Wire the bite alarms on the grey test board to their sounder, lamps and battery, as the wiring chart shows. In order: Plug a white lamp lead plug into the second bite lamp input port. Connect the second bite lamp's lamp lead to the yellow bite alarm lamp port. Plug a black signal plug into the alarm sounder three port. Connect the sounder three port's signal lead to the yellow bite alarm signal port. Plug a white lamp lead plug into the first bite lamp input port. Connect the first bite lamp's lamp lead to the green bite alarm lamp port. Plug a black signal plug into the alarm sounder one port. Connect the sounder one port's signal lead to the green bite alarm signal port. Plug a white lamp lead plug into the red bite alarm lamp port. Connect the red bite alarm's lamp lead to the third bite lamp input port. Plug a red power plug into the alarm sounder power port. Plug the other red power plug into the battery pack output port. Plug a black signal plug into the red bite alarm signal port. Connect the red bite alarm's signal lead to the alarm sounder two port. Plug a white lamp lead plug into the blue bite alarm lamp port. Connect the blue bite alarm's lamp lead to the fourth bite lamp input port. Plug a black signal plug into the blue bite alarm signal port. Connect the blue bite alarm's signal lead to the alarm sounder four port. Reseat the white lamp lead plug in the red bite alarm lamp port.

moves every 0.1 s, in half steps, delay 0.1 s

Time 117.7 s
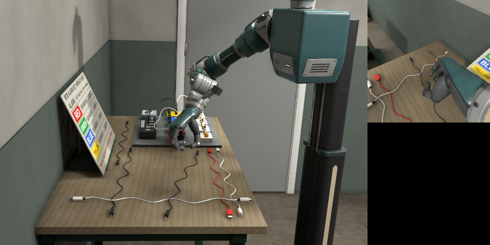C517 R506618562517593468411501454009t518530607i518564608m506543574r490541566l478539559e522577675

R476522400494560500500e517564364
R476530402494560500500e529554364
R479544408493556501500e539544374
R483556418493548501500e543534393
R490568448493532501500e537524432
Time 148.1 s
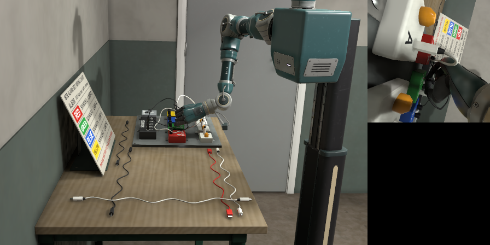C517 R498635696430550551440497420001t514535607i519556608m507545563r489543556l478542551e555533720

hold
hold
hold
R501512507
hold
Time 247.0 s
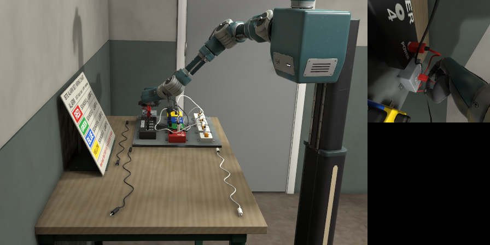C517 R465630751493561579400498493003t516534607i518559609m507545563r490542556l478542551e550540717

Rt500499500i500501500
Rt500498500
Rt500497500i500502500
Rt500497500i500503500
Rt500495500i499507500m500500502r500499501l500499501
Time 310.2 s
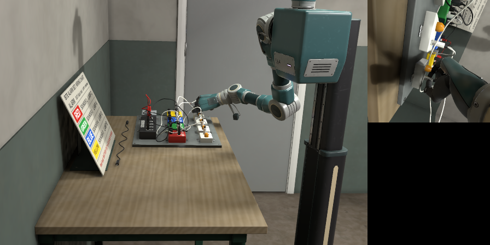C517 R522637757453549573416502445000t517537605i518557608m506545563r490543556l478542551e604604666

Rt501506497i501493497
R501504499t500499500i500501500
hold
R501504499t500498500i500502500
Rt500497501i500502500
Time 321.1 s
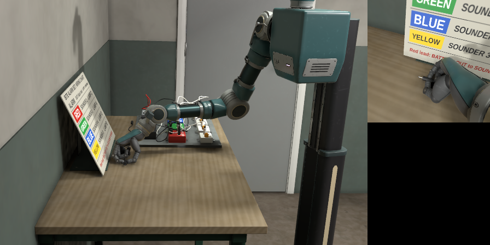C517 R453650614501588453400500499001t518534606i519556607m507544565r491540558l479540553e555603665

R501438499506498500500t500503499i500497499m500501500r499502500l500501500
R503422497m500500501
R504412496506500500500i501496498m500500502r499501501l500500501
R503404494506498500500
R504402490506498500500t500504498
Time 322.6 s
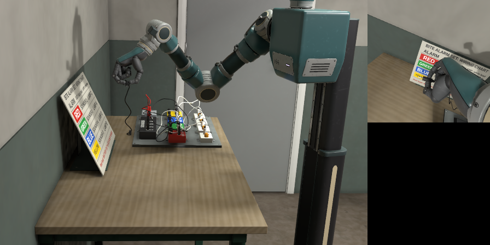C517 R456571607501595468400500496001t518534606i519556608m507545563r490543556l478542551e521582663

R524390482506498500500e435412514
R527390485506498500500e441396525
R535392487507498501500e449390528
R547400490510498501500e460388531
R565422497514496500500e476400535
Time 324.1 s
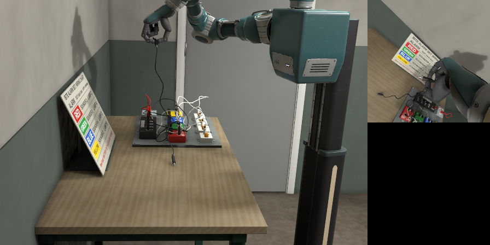C517 R477546639499600508401500487001t518534607i519556608m507545563r490543557l478542551e533534709

R502544591517496503500r500499502
R501546589518498504500t500504498i501496497l500500501
R501546589518498504500i501496498
R502548591518496504500
R502550591518496504500t501505498i501495498m500500499r500501499l500500499
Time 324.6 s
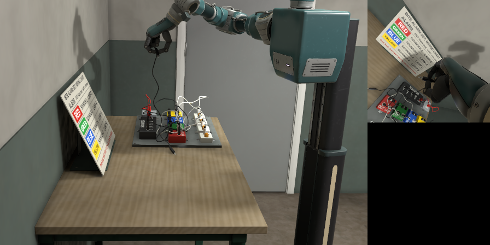C517 R477559665496597525401500484001t517534607i519556608m507545566r490542559l478541553e558523721

R505554591521496504500i501495497m500500498r500501498
R505560588523496506500t501506497i501494497l500501498e561460507
R508566585525494506500t501507497m500500498r500501498e548464503
R511570579530494507500i501494497e531472500
R514576574531494509500
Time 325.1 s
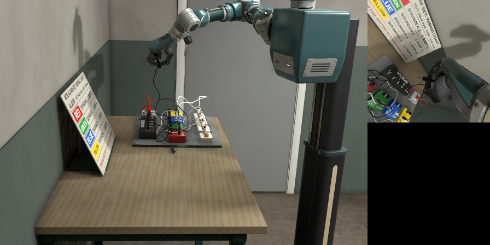C517 R478573689491590543402500479001t518534606i519556608m507545564r490543557l478542551e571513722

R512580569532494510500
R515586567535494510500
R517590562535492510500
R518592558535492510500
R521594552531494511500t500504498i500496498
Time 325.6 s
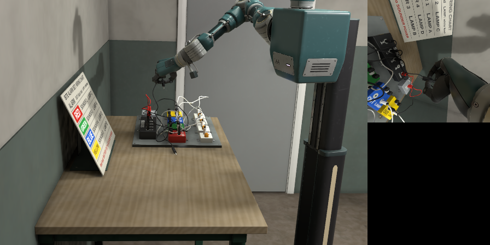C517 R482598711480569570404500473001t518534606i519556608m507545563r490543556l478542551e568515722

R531596543523494509500
R539592534516496504500t500503498i500497498m500500501r500499501
R545576526510498504500m500500502r500499502l501499501
R547560516506498503500m500500503l501499502
R540542509t501503499
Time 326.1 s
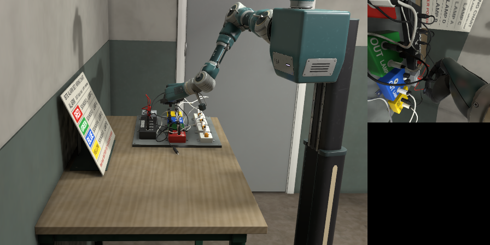C517 R490620722474556579405500469001t518534606i519556608m507545564r490542557l478542551e561524722

R530528504
R516512501
R507504499
hold
Rm500500501r500499501l500500501
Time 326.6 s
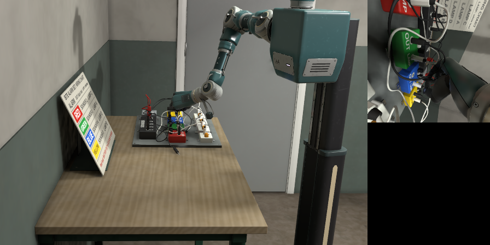C517 R497627723473555579405500468001t518534607i519556608m507545566r490542558l479541553e560527721

hold
hold
hold
hold
hold
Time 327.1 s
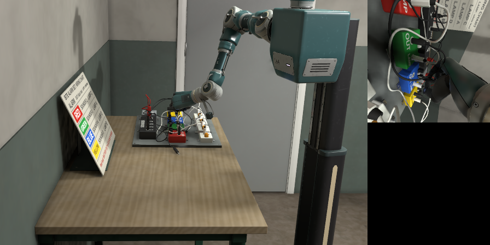C517 R497627723474555579405500468001t518534607i519556608m507544567r490541559l478541554e560526721

hold
hold
hold
hold
hold
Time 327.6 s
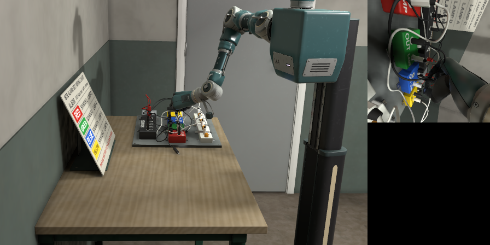C517 R497627723474555579405500468001t518534607i519556608m507544567r490541559l478541554e560526721

hold
hold
hold
R503504500499500504500
R503510500494500508500
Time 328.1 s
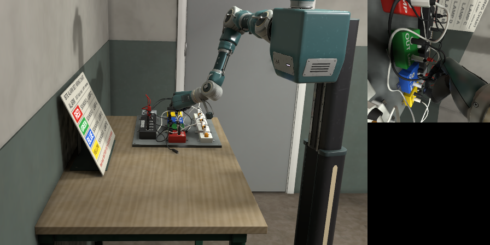C517 R497627723474555579405500468001t518534607i519556608m507544567r490541559l478541554e560526721

R503514500
R503514500
R501510499500500500500
R503506497
R503506497
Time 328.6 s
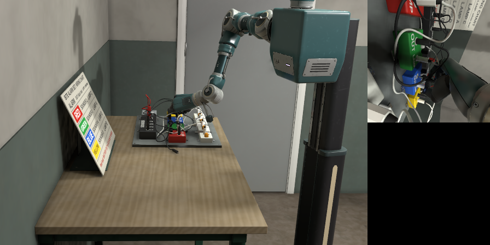C517 R497630724472556578405496468001t518534607i519556608m507544567r490541559l478541554e558529721

R503506497
R501504496
R503502494
R504502493
R504502493t500504498i501496498m500500499
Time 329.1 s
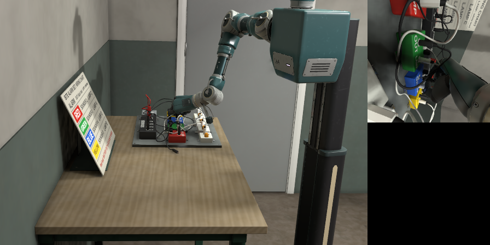C517 R497632723472556578405495469001t518534607i519556608m507544567r490541559l478541554e558530721

Rt500505498i501495498r500501499l500500499
Rm500500498r500501498l500501498
Rt501506497i501494497m500500497
Rt501507497i501493497r500501498l500501498
Rt502509496i502491496m500500499l501500499
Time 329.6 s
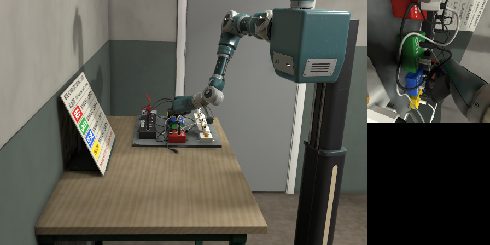C517 R497632723472556578405496469001t517534606i519556608m507545564r490542558l478542552e557531721

R504504499t502517491i503485490m500500501r499500500l501499500
R504510499t504524484i505478483
R506512500t504525483m499500500
R506514500i505477482m500500499r500501499l500501500
R506514497l500501499
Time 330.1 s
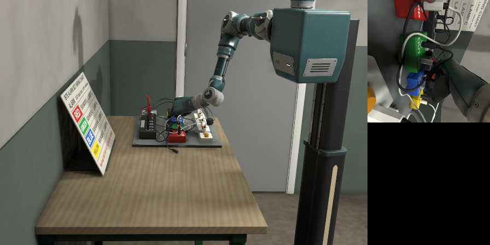C517 R497633723471556578405495469000t517535606i519556608m506544564r489542557l478541552e557532720

R506516497
R506520500
R507522499
R507520499
R507520499
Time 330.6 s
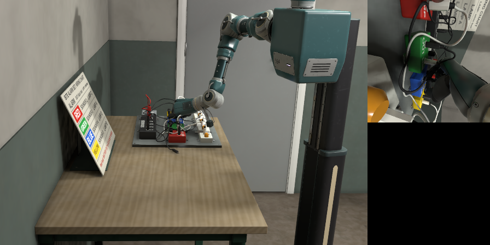C517 R497635723471556578405494469000t516536606i518556608m507544563r490543556l478542551e556534720

R507520499
R507520499
hold
hold
hold
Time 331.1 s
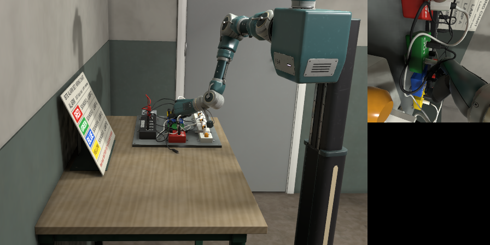C517 R498636723471556578405494469000t515537605i518557609m507544563r490543556l478542551e556534720

hold
R504514499
R504510499
R503506497
R501502499t506523485
Rt505517490i504483487m500500502r500499501l500499501
Rt503504498i501497495m500500506r500499504l501499503
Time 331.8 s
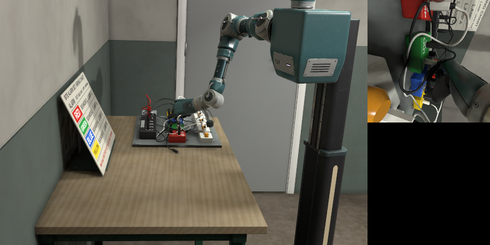C517 R497635723471556577405495469000t515536605i518557609m507544563r490543556l478542551e556533720

Rt502494501i499507499m499501508r500498505l501497506
Rt502492502i499509500m499499505l501498507
Rt502491502i499509501m500500503r500497505
Rt500496500i499506500m500500502r500498505
Rm500500503r500499505l500500501
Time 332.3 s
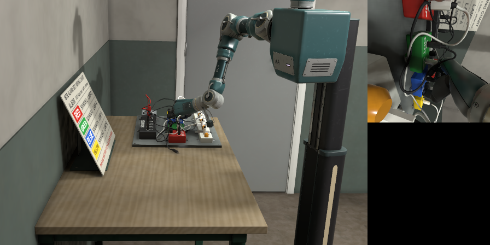C517 R498636723472556578405495469010t518529607i518565608m506544571r490540562l479539558e556533720

R501496496t500501500m500500503r500501504
R503482492t500501500m500500503r500501503
R506464486i500499500m500500502r500501502
R504444482500500497500i500497500m500499500r500501500
R494432477494498491500r500500498
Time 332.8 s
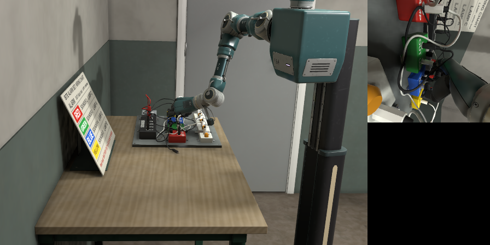C517 R498631721472556578405496468012t518529606i517568607m506544575r490540568l478539559e559528721

R473430462477496486500
R454436447462496481500t500501500i500498500
R441450438449496477500t500503499i501496499m500500499r500500499e535462504
R439464433442496479500t500501500i500499500m500501500
R444474435444496480500t500504498i501496498m500501499r500500499
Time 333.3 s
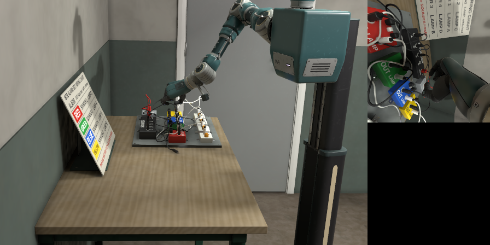C517 R490617709480578559406501466009t518530606i518564607m506543574r490540566l478539559e566516722

R455484438448496481500t500499501i500501501m500500501r500501500e473490493
R466488438452498483500m500500501r500500501e470490493
R482494439459496484500t500498501r500500501e475496494
R490494439465496487500e469496491
R502500436468496487500e468492490
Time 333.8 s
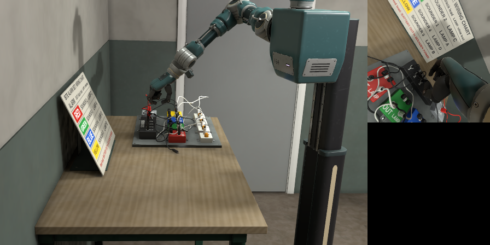C517 R478613691494598517407501463008t518530607i518564608m506544574r490540566l478539559e562515721

R524514425469490486500e477504494
R544526414470486487500e483516497
R557534410475484489500
R561546414477484489500
R554558421480486489500
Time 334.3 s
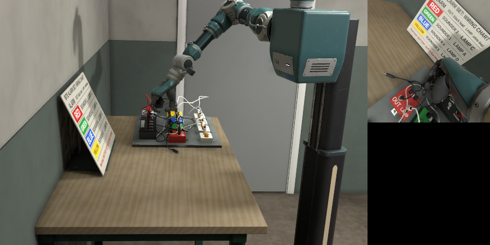C517 R485618670506599490412500453009t518530606i518564608m506544574r490540567l478539559e556517720

R544568434484488490500
R528572455489492494500
R516568473493498496500
R509552486
R506536492
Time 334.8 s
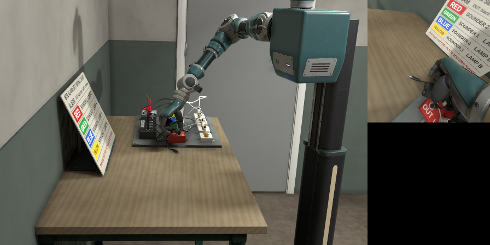C517 R495638655515596477416500446009t518530606i518564608m506544574r490540567l478539559e555539719

R504516496
R503504497
hold
hold
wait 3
R501496493
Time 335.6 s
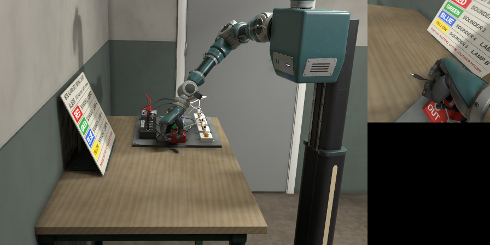C517 R495641655515596477416500446009t518530606i518564608m506544574r490540567l478539559e555542719

hold
R503498494
hold
hold
R507502482500498500500t500504500i500496500
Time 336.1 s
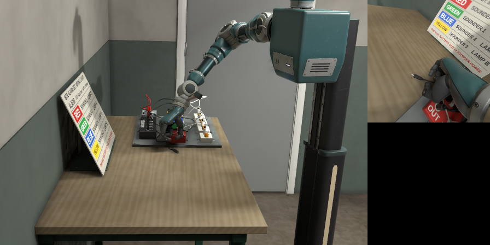C517 R495641654515596477416500446009t518530606i518564608m506544574r490540567l478539559e555542719

R513508468t500505500i500495500
R514518460i500495500
R516524462i501495500
R511526475500498500500t500501500
R507524490t500501500
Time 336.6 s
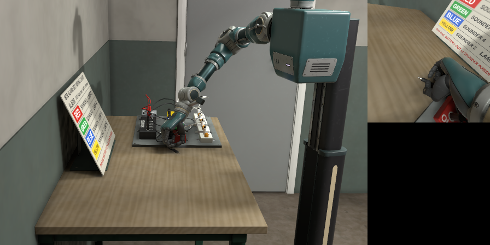C517 R498645647516596477417500445001t518535606i519558608m506544574r490540567l478539559e555547717

R503520497t500502500
R504512496t500499499i500498499r500500499
R509508489t500502498i500495498m500500498r500500498l500500499
R511504480t501504497i501494497m500500497r500500497l501500497
R513498476t501506497i501494497m500500497r500500497
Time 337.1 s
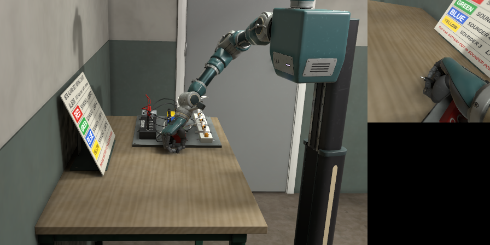C517 R499650645516596477417500444001t518534606i519556608m506544573r490540565l479539558e555553716

R514498475t500504498i500496498m500500497r500500497l501501497
R513498476t500503499i500497499m500500497r500500497
R511498477m500500497r500500497l500501498
R511498475m500500497r500501498
R511496477t500502499
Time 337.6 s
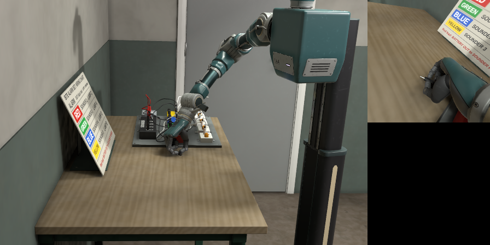C517 R501649640516596477417500444001t518534606i518556608m507544569r490540561l479540555e557556715

R509486486t500501500i500499500m500500501r500500501
R504474499t500499500i500501500l500500501
R496464516t500498500i500502500
R489462528t500498500i500503500
R489472531t500495500i499507500m500500502r500500502l500500501
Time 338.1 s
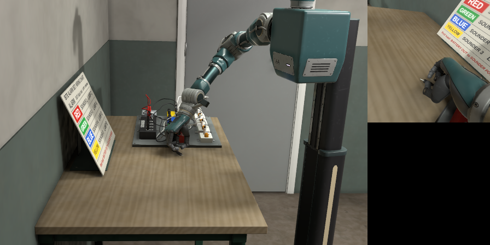C517 R500643641516596477417500444003t518532607i518558609m507544569r490540561l478540555e556550717

R491486525t500497500i499506499m500499503l500500502
R496494513m500500504r500500502
Rr500500502l500500502
Rm500500502r500500502
Rr500500502l500500501
Rl500500501
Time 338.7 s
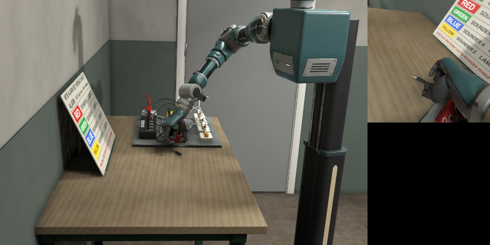C517 R499641645516596477417500444009t518529607i518564608m507543574r490540566l478540558e555546718

Rl501499502
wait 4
R506500497
hold
hold
hold
R506504494496500499500
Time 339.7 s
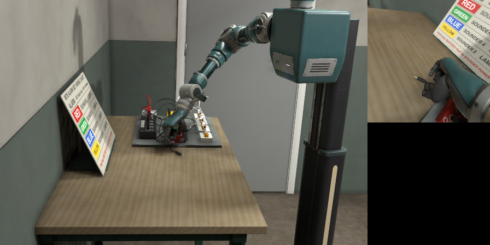C517 R499641645516596477417500444009t518529607i518564608m507543574r491540566l479539560e555546718

R507510490492502494500
R509522486489502491500
R507532482486502491500
R507532484
R507528490
